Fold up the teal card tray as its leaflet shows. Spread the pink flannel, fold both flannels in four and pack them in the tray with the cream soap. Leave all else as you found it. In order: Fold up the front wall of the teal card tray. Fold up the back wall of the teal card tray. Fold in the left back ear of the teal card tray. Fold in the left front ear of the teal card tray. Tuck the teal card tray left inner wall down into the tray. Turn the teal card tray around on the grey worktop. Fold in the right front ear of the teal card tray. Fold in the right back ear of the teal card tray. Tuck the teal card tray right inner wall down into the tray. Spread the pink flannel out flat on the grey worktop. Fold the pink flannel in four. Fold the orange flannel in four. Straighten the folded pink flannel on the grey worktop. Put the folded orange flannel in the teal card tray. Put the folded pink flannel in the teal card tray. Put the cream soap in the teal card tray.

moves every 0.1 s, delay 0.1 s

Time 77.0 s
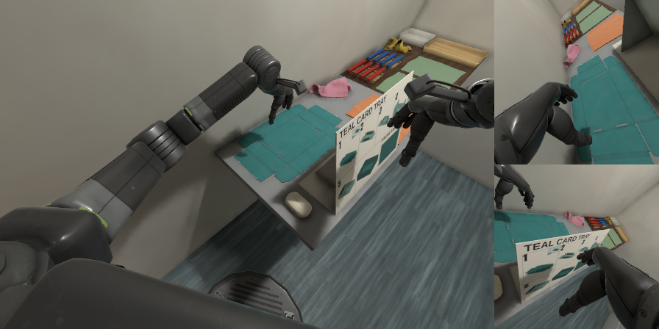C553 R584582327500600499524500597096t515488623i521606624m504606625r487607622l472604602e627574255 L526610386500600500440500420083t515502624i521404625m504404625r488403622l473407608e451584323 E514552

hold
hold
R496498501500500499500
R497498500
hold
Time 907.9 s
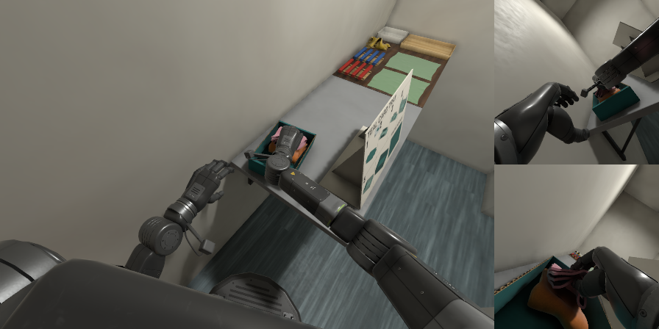C553 R537639387525572564527431567001t512540623i527554626m503559627r487551622l473551609e568610279 L483626329537569562464572440063t515492625i521414626m504414625r487414622l473412609e426624216 E514552

hold
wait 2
R501501500499500500500
R500503499498500500500
R500505498497500501500
R500507498496500502500
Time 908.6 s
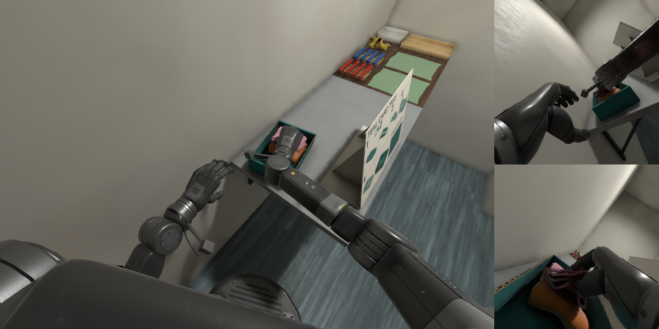C553 R537639387526573564527431568001t512540623i527554626m503559627r487551622l473551609e568610279 L483626329537569562464572440063t515492625i521414626m504414625r487414622l473412609e427624216 E514552

R500508498496500502500
R500508498496500502500
R499508498496500502500
R500508498496500502500
R499507498496500501500
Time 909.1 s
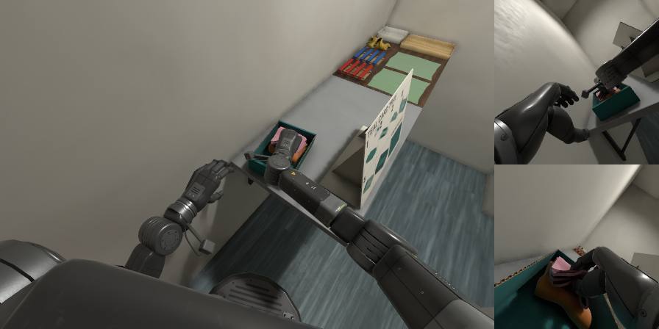C553 R537643386523577559529437572002t512540623i527554626m503559626r487551622l473551609e568610278 L483626329537569562464572440063t515492625i521414626m504414625r487414622l473412609e427624216 E514552

R500505498497500501500
hold
hold
hold
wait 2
R500499498499500500500t506525489i493485494m501490496r500500499l499502500
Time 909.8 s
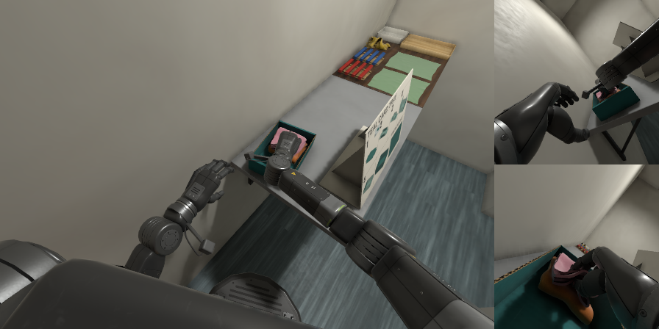C553 R536646385522580556530440574002t512540623i527554626m503559626r487551622l473551609e567611278 L483626329537569562464572440063t515492625i521414626m504414625r487414622l473412609e426624216 E514552

R500498497498500501500t504509497i494495497m501495498r500504499l499507500
R500498497497500501500t503498501i495502499m501498499r501506499l499507500
R500498498497500501500t504493501i497506499m501502499r501509500l500508500
R500498498497500501500t505496501i497501499m501498499r501505500l500504500
R500498498497500502500t504493500i497505499m501504499r500507500l500507500
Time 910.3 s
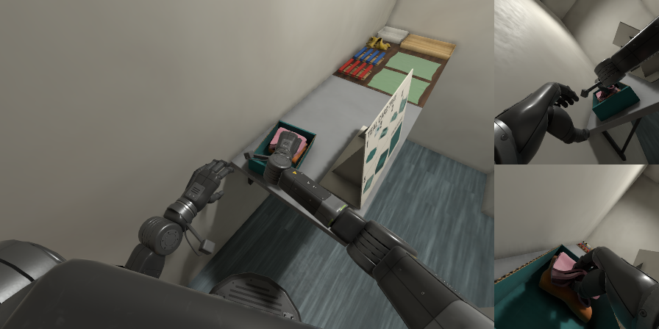C553 R536645384521582553530443576011t513534625i522560626m504560626r488559622l472559609e568611278 L483626329537569562464572440063t515492625i521414626m504414625r487414622l473412609e426624216 E514552

R500498498497500502500t503497499i498502499m501501498r500502500l500504500
R499498498497500502500t502493499i499506499m500507499r500505500l500507500
R499498498496500501500t500497500i500503500m500503500r500502500l500503500
R500498498496500501500t499496500i501505501m499506501r500506500l500506500
R500498498497500501500t498497500r500505500l500505500
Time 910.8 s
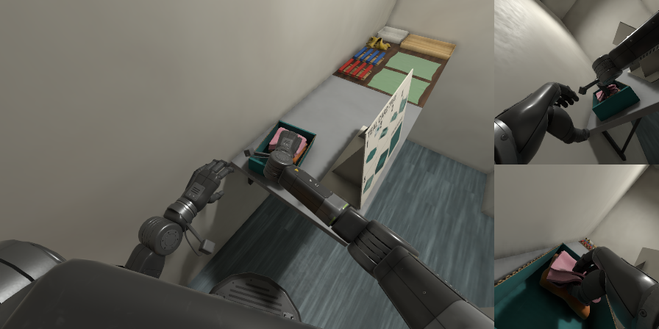C553 R535645383519586548531448580024t517527624i520566625m504565625r488565622l472567609e569611278 L483626329537569562464572440063t515492625i521414626m504414625r487414622l473412609e426624216 E514552

R500499498497500501500t499496500i501504500m500505500r500506500l500506500
R500499498497500501500t499498500i501502500m500502500r500502500l500503500
R499498498497500502500t500496500i500505500m500505500r500505500l500505500
R499498497497500502500t500498500i500502500m500502500r500502500l500502500
R500498498497500501500t500494500i500506500m500506500r500506500l500505500
